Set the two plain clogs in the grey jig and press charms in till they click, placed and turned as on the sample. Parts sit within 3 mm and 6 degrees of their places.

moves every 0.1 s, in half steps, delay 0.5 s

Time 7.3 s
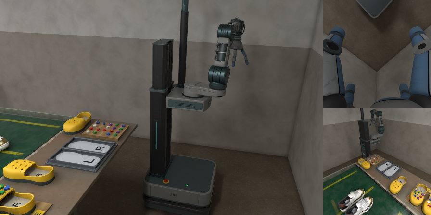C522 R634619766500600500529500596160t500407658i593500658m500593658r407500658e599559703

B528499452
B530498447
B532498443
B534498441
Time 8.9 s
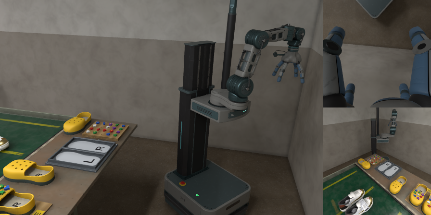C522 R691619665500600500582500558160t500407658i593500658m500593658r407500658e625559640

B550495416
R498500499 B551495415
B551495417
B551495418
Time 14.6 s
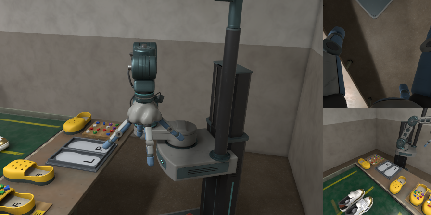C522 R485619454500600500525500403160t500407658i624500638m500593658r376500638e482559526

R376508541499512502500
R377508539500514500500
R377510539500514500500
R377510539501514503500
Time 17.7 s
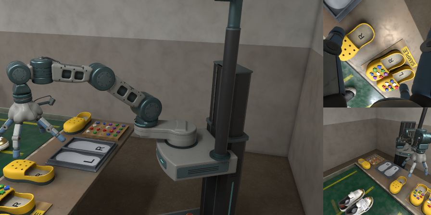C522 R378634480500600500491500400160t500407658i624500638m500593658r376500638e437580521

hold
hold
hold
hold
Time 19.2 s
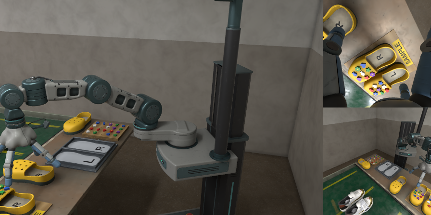C522 R378647464500600500491500400160t500407658i624500638m500593658r376500638e435589507

R453536598500510500500t500512500m500489500
R462544578500508500500t500511500m500489500
R478546545500506500500t500510500m500489500
R492538516t500505500m500496500
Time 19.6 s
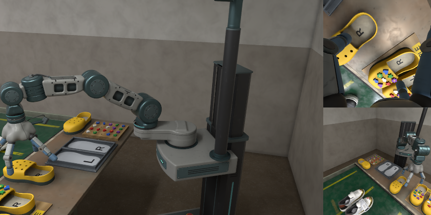C522 R368651484500600500484500401135t500423658i624500638m500578658r376500638e432587517

R499522502t500503500m500496500
Rt500503500m500496500
Rt500511498i498500502m500483498r502500502
R500498500t500503499i499500500m500495499r501500500
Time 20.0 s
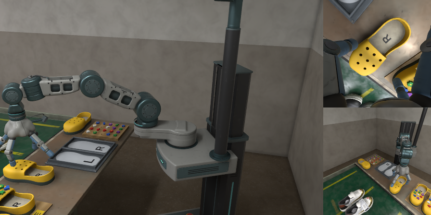C522 R359659503500600500477500403108t500438658i624500638m500565658r376500638e427590528

R501500498t500497500m500501500
R508508498i501500499r499500499
R514518500
R512526500m500502500
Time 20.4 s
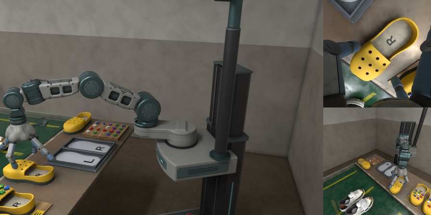C522 R358663504500600500476500403097t500443658i624500638m500559658r376500638e426591529

R506534502e500508507
R503544499m500501500e497516505
R500544500t500506500m500494500e494516501
R500534500t500512500m500488500e496512500
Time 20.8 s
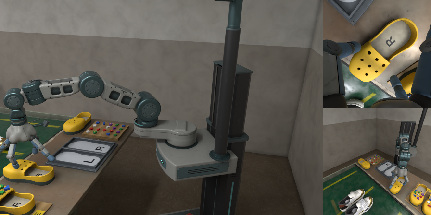C522 R360664504500600500477500403095t500443657i623500639m500556658r377500639e426591529

R498522499t500512500m500488500e497508501
Rt500502500m500496500e499506502
R499504502t500503499i498500502m500492498r502500502
Rt500508498i495500505m500485496r505500505
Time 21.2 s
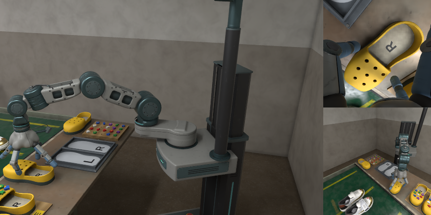C522 R361672504500600500476500403096t500442657i624500638m500557658r376500638e426592530

Rt500511498i493500506m500483496r507500506
Rt500514497i493500506m500481496r507500506
R500500500i493500506r507500506
R500496500i493500505m500481496r507500505
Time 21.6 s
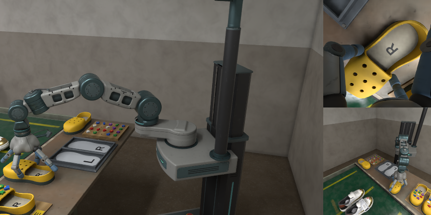C522 R361676504500600500477500403080t500451658i624500638m500550658r376500638e426594530

R500476500i494500504r506500504
R500448500
R503412502i493500505m500480495r507500504
R511392512
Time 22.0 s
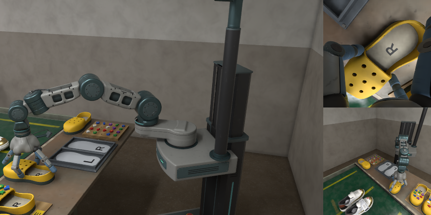C522 R360676504500600500476500403077t500452657i616500645m500548657r384500645e425594530

R536412547
R562450585i494500504r507500505
R580480609500500500500i496500503
R585494612
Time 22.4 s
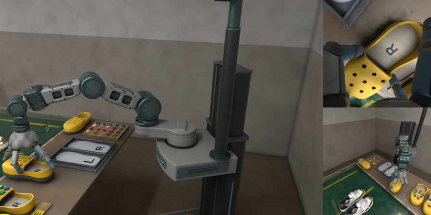C522 R361666504500600500476500403077t500452657i614500647m500548657r389500648e427590530

R584500609i494500504r505500503
R583500611i495500504r503500502
R583500611
R584498609r505500503e576472573
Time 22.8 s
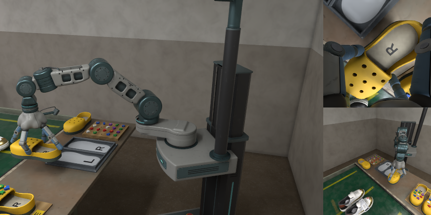C522 R369654516500600500476500403077t500452657i614500647m500548657r389500648e435579538

R583498608
R579506606
R560538580r507500504
R538570551
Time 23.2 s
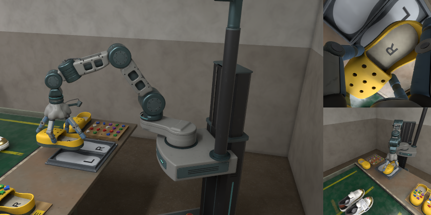C522 R387654540499600500477500403077t500452657i614500647m500548657r389500648e452566556

R517572525
R506550509
R502524501
hold
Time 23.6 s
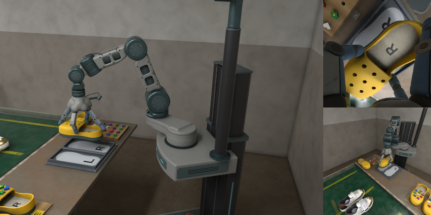C522 R404655562499600500477499403077t500452657i614500647m500548657r389500648e469561571

R498500499
hold
R501500498
R505504496500498500500
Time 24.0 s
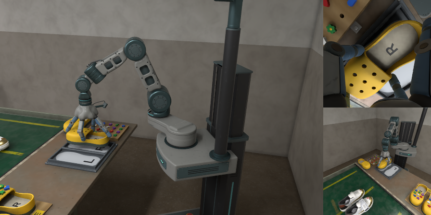C522 R408668567500600500477500403077t500452657i614500647m500549657r389500648e468562573

R508508495499498497500
R505514496
R501518498
R501518498
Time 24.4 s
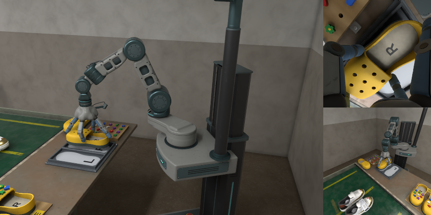C522 R408669567500600500477500403077t500452657i614500647m500549657r389500648e467562573

R500514500
R500510500
R500508500t500509498i497500502m500485497r505500503
Rt500503499i499500501m500495499r502500501
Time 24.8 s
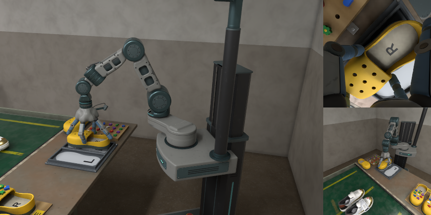C522 R409671566501600500477500403077t500452657i614500647m500549657r389500648e466563573

Rt500499500i499500500m500501500r501500500
Rt500497500m500503500r501500500
Rt500495500m500505500r501500501
Rt500492500i505500496m500507500r495500497
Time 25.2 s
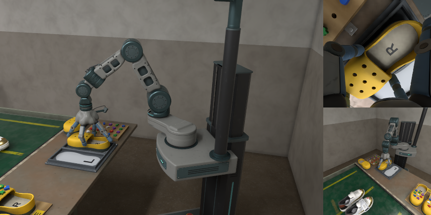C522 R409674566501600500477500403077t500452657i614500647m500549657r389500648e464564573

Rt500494500i506500495r493500495
Ri507500494m500503500r489500492
Ri506500495
Ri505500496
Rt500500501r498500498
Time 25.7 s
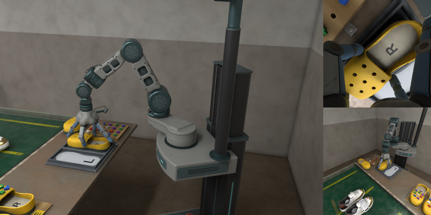C522 R409674566501600500477500403083t500449657i614500647m500551657r388500647e464564573

hold
hold
R500464500501500503500t500499500m500502500
R497432505501504503500
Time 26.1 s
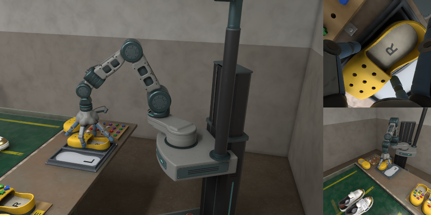C522 R409674566501600500477500403094t500443657i621500641m500556657r378500640e464564573

R486418529501524503500
R469430559500546500500
R454454587498566499500
R445480603499576497500
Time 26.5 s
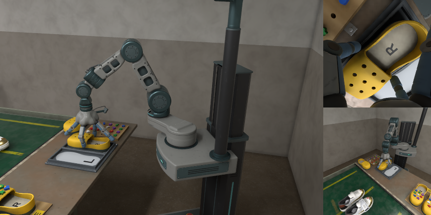C522 R409674566501600500477500403094t500443658i624500638m500556657r376500639e464564573

R443496606501580498500
R446498601502578501500e452530538
R449496598502578501500
R449496601502580501500
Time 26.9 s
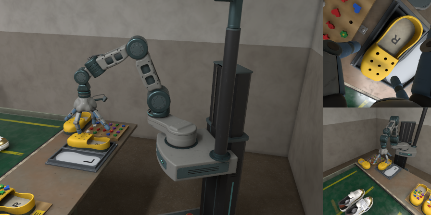C522 R405658574499600500456500410097t500442658i624500638m500558657r376500638e470561575

R444498602502580501500
R443498603501576503500
R450510596501566503500
R458524580502552501500
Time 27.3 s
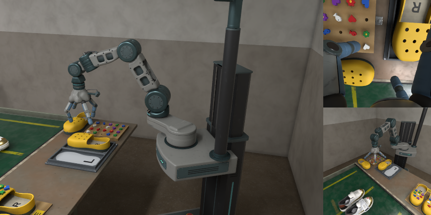C522 R392656599501600500410500456097t500442658i624500638m500558657r376500638e458567584

R473534549502530501500
R487534520501514503500
R498520503
R498506499502500501500
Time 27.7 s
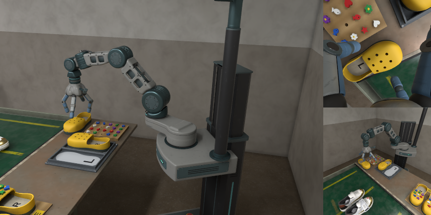C522 R382656618500600500400500504097t500442658i624500638m500558657r376500638e449575590

hold
hold
R501500498
hold
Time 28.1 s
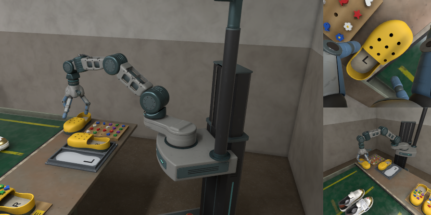C522 R377663627500600499403500525097t500442658i624500638m500558657r376500638e441585596

R504504498
R508512495
R509524494
R505534496
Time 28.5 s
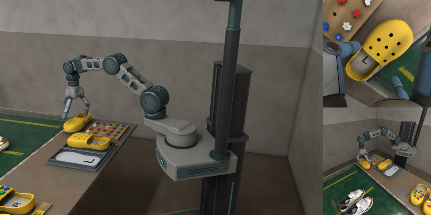C522 R377663627500600500403500524097t500442658i624500638m500558657r376500638e441585596

R501540498
R500544500
R500540500t500512500m500488500
R500530500
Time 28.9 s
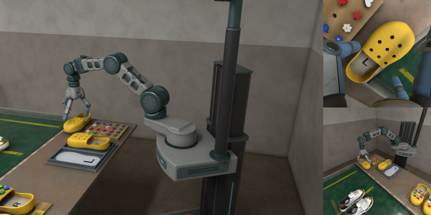C522 R378665626500600500403500524097t500442658i624500638m500558657r376500638e442584595

R500516500t500511500m500488500
Rt500501499m500496499
R500504500t500506498i497500502m500489498r503500502
Rt500511497i494500506m500481496r506500505
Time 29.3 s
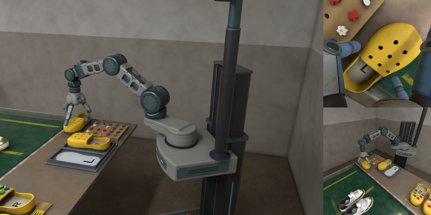C522 R378673625500600500403500524097t500442658i624500638m500558657r376500638e441586596

Ri493500506m500481496r507500506
Rt500513498i493500505m500480496r507500505
Ri493500505r507500505
R500490500i493500505r507500505
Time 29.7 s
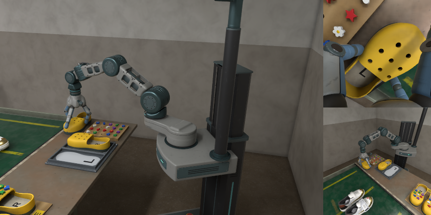C522 R378676626500600500403500524081t500451657i624500638m500551657r376500639e440587596

R500466500i493500505r507500505
R501432498500502500500i493500505r507500505
R503396495500508500500i493500504
R509398468500520500500i493500504e526458479
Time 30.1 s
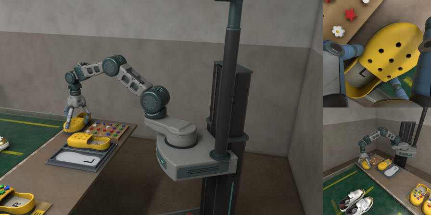C522 R378676626500600500403500524079t500452657i616500645m500550657r383500644e440587596

R518430421500536500500
R530466384498552499500i493500504m500479495
R533486369498560499500
R534496367498566499500
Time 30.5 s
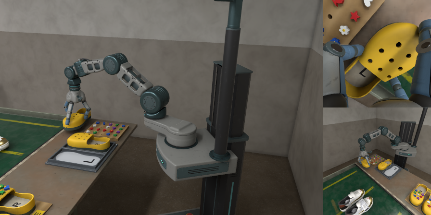C522 R379667625500600500403500525079t500452657i608500650m500550657r383500644e441585595

R534500367498568499500
R534500367498570499500
R535498368498572499500
R535498368498572499500e531476441
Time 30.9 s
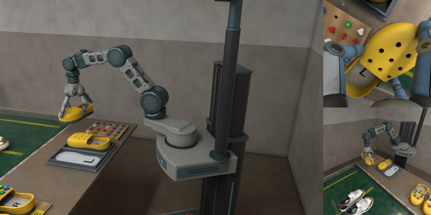C522 R384654604500600500418499558079t500452657i607500651m500550657r383500644e451570583

R534498367498570499500e529482445
R533500369498566499500e524486444
R533500369498560499500
R529520388500550500500
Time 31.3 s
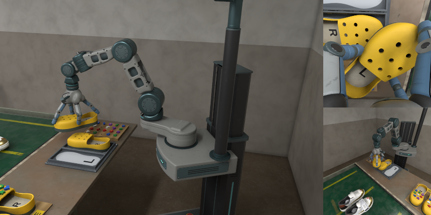C522 R390654580500600500452500588079t500452657i607500651m500550657r383500644e456564572

R519558422500538500500
R510574459498522499500
R504562486498510499500
R501536498
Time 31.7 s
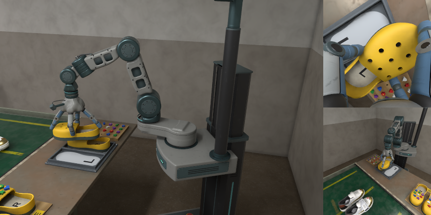C522 R397654551500600500500500600079t500452657i607500651m500550657r383500644e462559559

R502514501
hold
R499498502
hold
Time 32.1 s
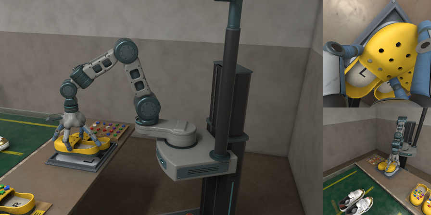C522 R401665537500600501524499597079t500452657i607500651m500550657r383500644e460560549

R500502500
R500508500499498502500
R500514500
R499518502
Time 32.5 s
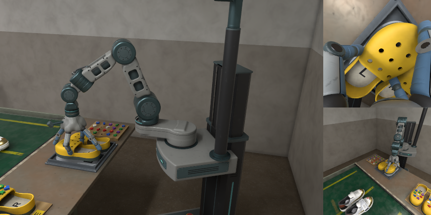C522 R401668537500600500524500597079t500452657i607500651m500550657r383500644e458560549

R500518500
R500516500
R500512500
R500510500
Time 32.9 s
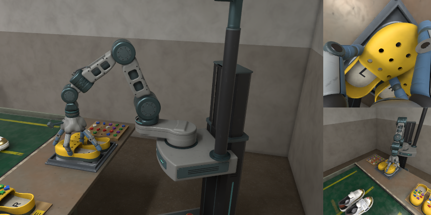C522 R401670537500600500524500597079t500452657i607500651m500550657r383500644e458561549

R500506500t500506499i497500502m500489498r503500503
Rt500501500i501500500m500501500r501500500
Rt500498500i499500500m500502500r501500500
Rt500496500i500500499m500504500r500500499
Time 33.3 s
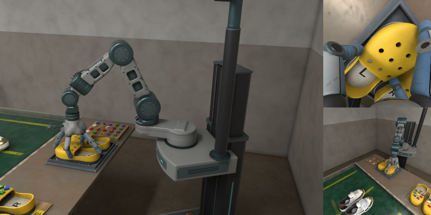C522 R401673537500600500523500597079t500452657i607500651m500550657r383500644e455562548

Rt500493500i502500499m500506500r498500498
Rt500493500i506500496m500506500r495500496
Rt500496500i514500490m500503500r495500496
Ri512500490
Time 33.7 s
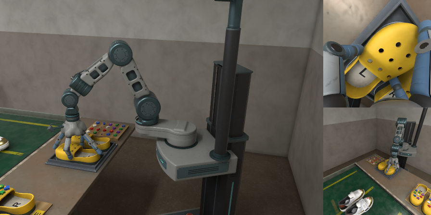C522 R401674537500600500523500597081t500451657i608500651m500551657r382500644e454562548

Ri509500492
Ri505500496
hold
Ri502500498
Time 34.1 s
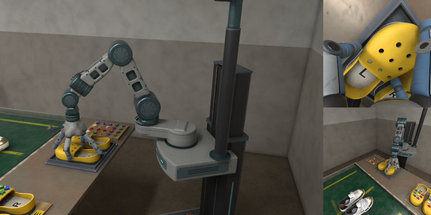C522 R401674537500600500523500597095t500443657i614500647m500557657r378500640e454562548

hold
hold
R500458500t500512500m500488500
R500422507501498498500
R506424542500482500500t500512500m500488500
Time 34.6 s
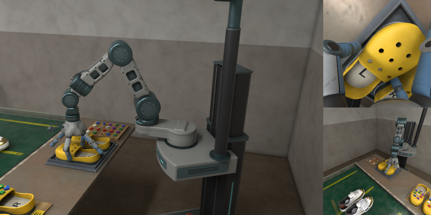C522 R401674537499600500523500597095t500443657i623500639m500557657r376500638e455562548

R511452583500464500500t500512500m500488500
R516478615501450498500t500512500m500488500
R517494625501442498500t500512500m500488500e521498571
R517500628501436498500t500512500m500488500
R516500630500434500500t500512500m500488500
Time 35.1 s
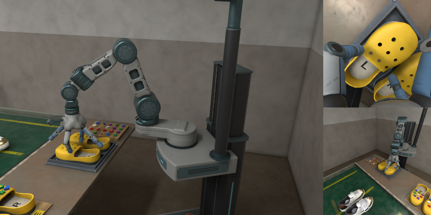C522 R401664538499600500521500598075t500454657i624500638m500548657r376500639e459560549

R517500628500432500500t500512500m500488500
R517502628500434500500t500505500m500490500
R516502630500438500500t500504500m500495500
R515506624502442501500t500502499m500498499
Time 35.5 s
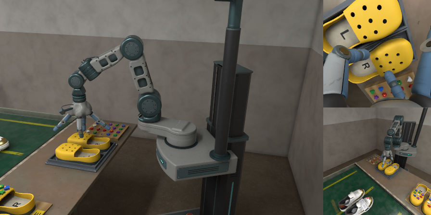C522 R404660562500600500483500599048t500468657i624500638m500535657r376500639e466558561

R513530601503452499500t500507498i499500501m500493497r501500501
R508556572503466499500t500502499i499500500m500496499r500500499
R502560537502482501500t500505497i497500502m500490496r502500502
R501548513t500497501i501500499m500502501r499500499
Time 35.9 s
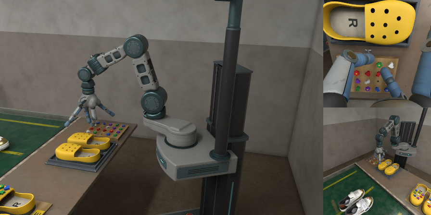C522 R408660590500600499439501579023t500479658i624500638m500522658r376500639e469559575

R501526498m500503502
hold
hold
hold
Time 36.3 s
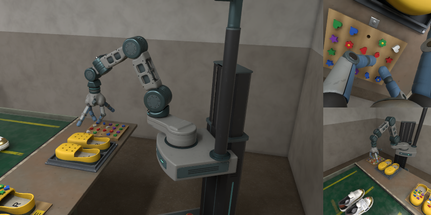C522 R410670609500600500417500556013t500484656i622500639m500516656r377500639e466564588

R500500500500502500500
R499502497500508500500
R497506493500514500500
R497508493500512500500
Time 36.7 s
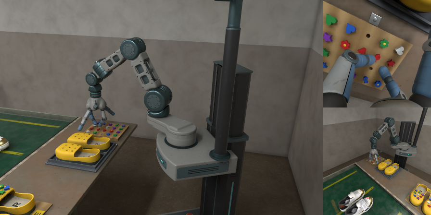C522 R410673609500600500417500556018t500481657i624500638m500518657r376500638e464564588

R499510497
R502510501
R500510500
R500510500
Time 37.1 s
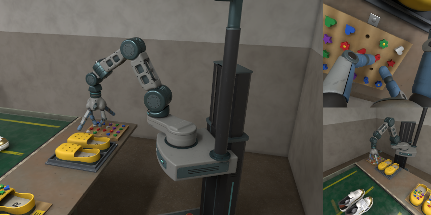C522 R410673609500600500419500559018t500481657i624500638m500519657r376500638e464564588

R500510500
R500510500
R500508500
R500508500
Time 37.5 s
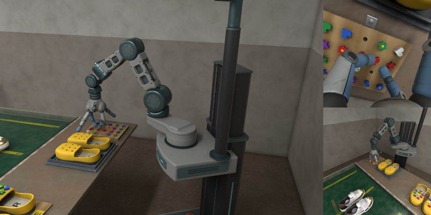C522 R410675608500600500422500562018t500481657i624500638m500519657r376500638e463565588

R500510500
R500510500
R500508500
R500500500
